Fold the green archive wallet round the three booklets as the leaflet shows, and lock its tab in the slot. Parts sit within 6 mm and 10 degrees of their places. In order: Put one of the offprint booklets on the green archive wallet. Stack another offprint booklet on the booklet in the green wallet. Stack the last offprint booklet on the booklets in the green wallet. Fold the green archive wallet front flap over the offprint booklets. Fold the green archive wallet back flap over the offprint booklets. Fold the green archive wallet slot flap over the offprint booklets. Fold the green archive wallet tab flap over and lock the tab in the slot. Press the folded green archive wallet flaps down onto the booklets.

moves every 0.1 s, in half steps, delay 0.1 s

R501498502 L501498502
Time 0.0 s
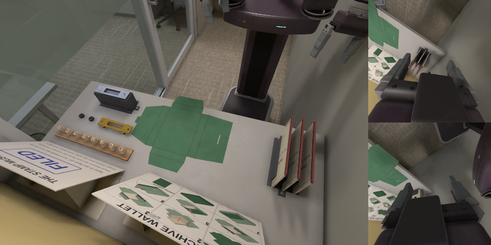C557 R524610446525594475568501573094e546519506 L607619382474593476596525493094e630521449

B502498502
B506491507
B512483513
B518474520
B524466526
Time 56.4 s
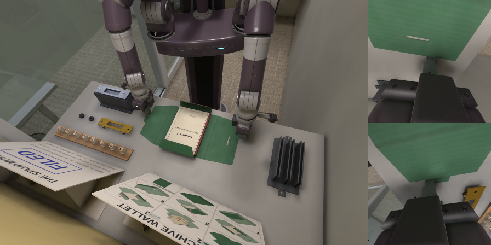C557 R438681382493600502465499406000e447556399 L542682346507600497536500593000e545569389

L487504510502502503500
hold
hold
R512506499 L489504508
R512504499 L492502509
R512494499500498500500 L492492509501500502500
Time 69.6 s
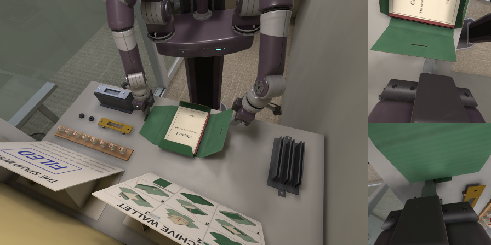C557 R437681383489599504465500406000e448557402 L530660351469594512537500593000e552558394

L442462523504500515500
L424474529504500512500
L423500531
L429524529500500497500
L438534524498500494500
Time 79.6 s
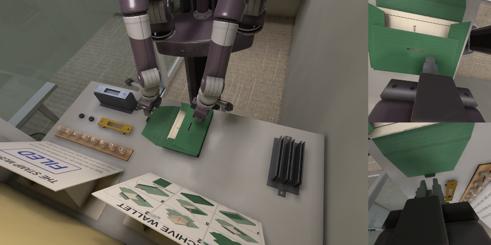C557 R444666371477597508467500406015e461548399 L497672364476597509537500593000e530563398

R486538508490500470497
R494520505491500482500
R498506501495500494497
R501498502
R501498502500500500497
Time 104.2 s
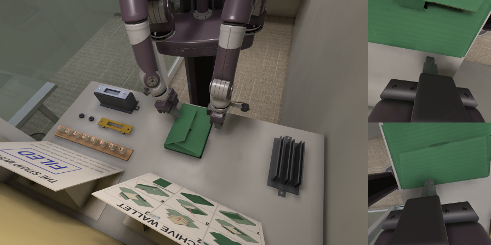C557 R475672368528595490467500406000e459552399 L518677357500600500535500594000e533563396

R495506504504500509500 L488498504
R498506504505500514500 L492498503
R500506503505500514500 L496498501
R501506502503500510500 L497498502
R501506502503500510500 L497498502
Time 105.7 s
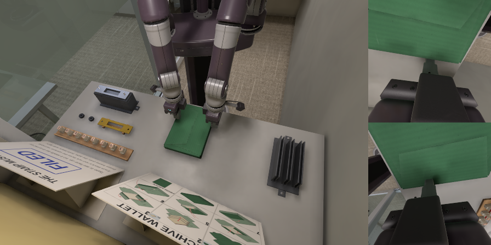C557 R475672368499600500467500406000e472549392 L514677358501600500535500594000e531563396

R501504502 L515494496
R501494502 L522486493
R501480502 L527476492
R501460504499500498500 L526456495
R501450504 L523444498
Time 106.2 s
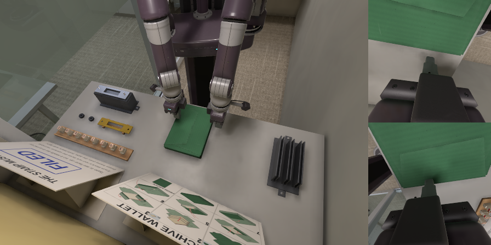C557 R476671368499600501467500406000e472548393 L518674356500600500535500594000e534561396

R500464503499500498500 L514458499
R500486503
hold
hold
hold
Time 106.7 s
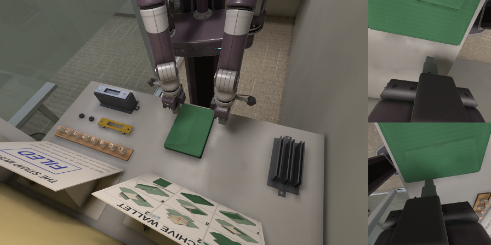C557 R476664368500600500467500406000e471543397 L521667356500600500535500594000e537556398

hold
hold
L500498503
L500498503
hold
hold
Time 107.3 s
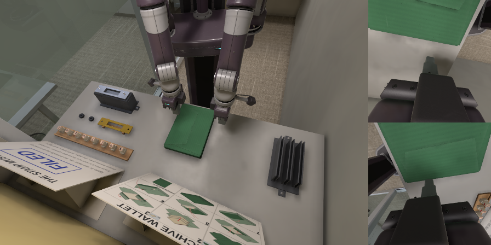C557 R476664368500600500467500406000e471543397 L521667356500600500535500594000e537556399

R498500454498500494500 L492498533501500504500
R495504404496502488500 L481496564503500508500
R498508371495502486500 L468498587503500510500
R505510364495500486500 L456502598504500512500
R512512366494500485500 L443508598505500514500
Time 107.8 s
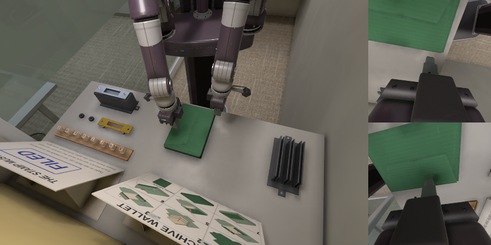C557 R475665348507600498466501406000e468549391 L517667369495600501535501594000e536552404

R513516378494500485500 L435512589506500515500
R511522404494500489500 L433520571505500514500
R508526434494500492500 L437526550506500511500
R506532465 L456532528
R505534486 L480534513
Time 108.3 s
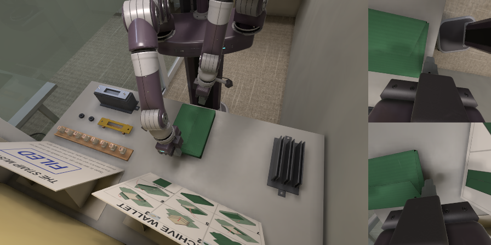C557 R477670324516599496467501406000e465568380 L503671386486599505534501594000e530553412

R504522499 L492522503
R501506502
hold
hold
hold
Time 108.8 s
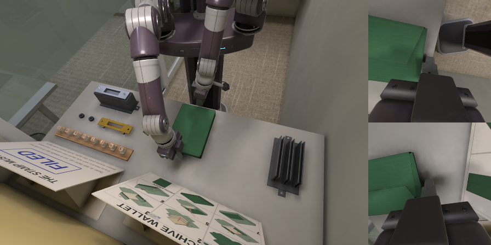C557 R477675323517598494466500406000e465572378 L500676388485599506534500594000e527557410

hold
hold
L502500499
hold
L501498502
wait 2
R505498514 L498498494
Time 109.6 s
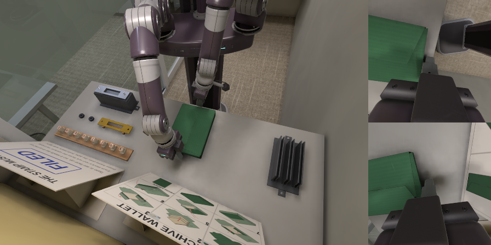C557 R477675322517598494466500406000e465572378 L500676387485599506535500594000e527557410

R508498524 L496498485
R509498526 L495500484
R507498520 L496500485
R506498511
L499498498
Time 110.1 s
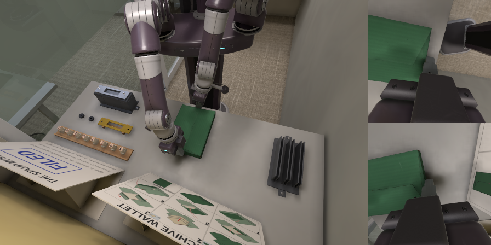C557 R479675327517598494466500406000e466569379 L499676384485599506535500594000e527558408

R502498503 L500498500
hold
hold
hold
hold
R501498504 L500498500
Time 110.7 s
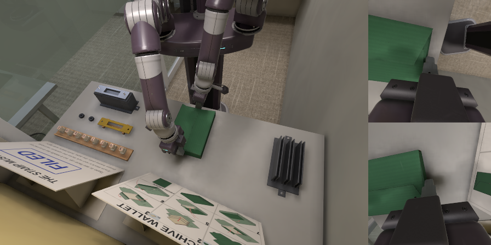C557 R479675327517598494466500406000e466569379 L499676384485599506535500594000e527558408

hold
R501498502 L500498503
R497496492 L504496512
R492492483 L507492520
R490476483 L511478522
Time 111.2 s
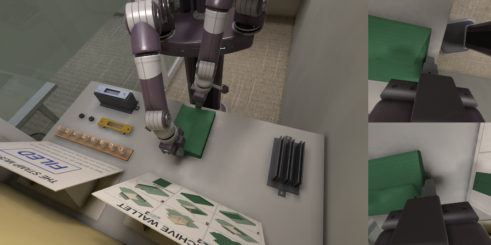C557 R478675326517598494466500406000e466569379 L499676385485599506534500594000e527558409

R490464487 L512466516
R494470495 L510472510
hold
hold
hold
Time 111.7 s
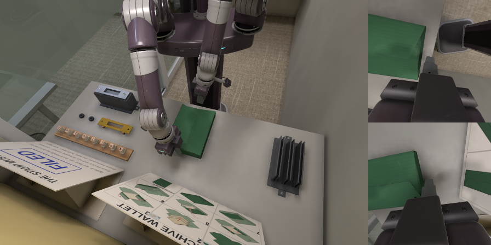C557 R477669324517598494466500406000e464568380 L501671387485599505534500594000e529553412

hold
R494500519496500491500 L470498500503500510500
R489500536494500482500 L442500496506500518500
R486502538494500482500 L431502495507502520500
R488502531495500486500 L436504495505502516500
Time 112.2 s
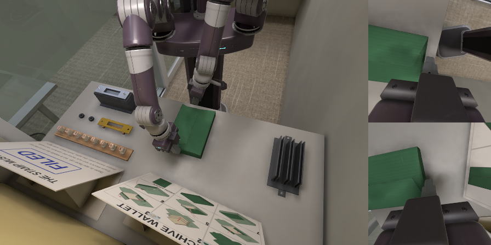C557 R476670327522597492466500406000e462565381 L495671386479597508534500594000e528555412

R494502519497500492500 L460502497503500510500
hold
hold
L501498502
hold
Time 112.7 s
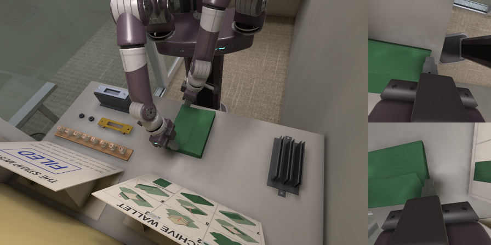C557 R474671331529595489466500406000e459563382 L486672386472595511535500594000e526558410

hold
R500504503 L501506502
R502510503 L502512503
R502510503 L502510503
R501506502 L502508503
R500504500 L504508505
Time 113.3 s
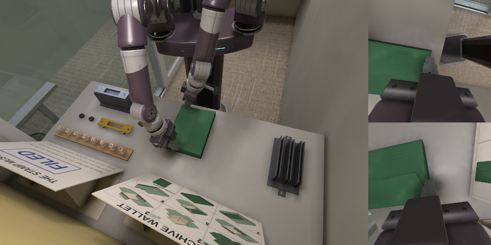C557 R474672331529595489466500406000e459564382 L486673386472595510535500594000e526559410

R499504498 L503508508
R498504497 L504506509
R499504498
R500504500 L503504508
L502504506
